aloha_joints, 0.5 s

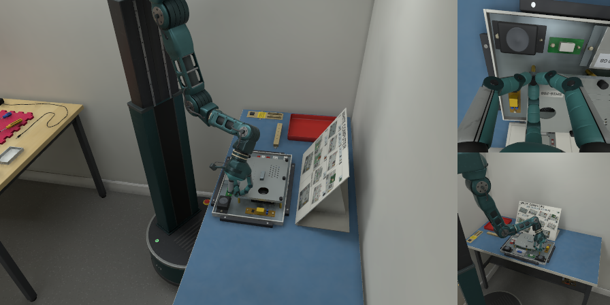R joints 1 11 81 -40 -87 -96, 446 -76 70, 0 0 -100, -9 100 0, 7, tips 0 -13 152, 10 6 151, -10 6 151. Torso joints 825. Base. Camera 1135 -800 1043, -56 55 -62, 73 68 -5
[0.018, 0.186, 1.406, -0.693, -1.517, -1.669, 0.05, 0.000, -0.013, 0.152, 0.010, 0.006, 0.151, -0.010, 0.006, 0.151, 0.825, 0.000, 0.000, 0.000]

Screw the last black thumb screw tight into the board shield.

[0.022, 0.261, 1.305, -0.682, -1.712, -1.396, 0.08, 0.000, -0.015, 0.152, 0.011, 0.006, 0.151, -0.013, 0.007, 0.151, 0.825, 0.000, 0.000, 0.000]
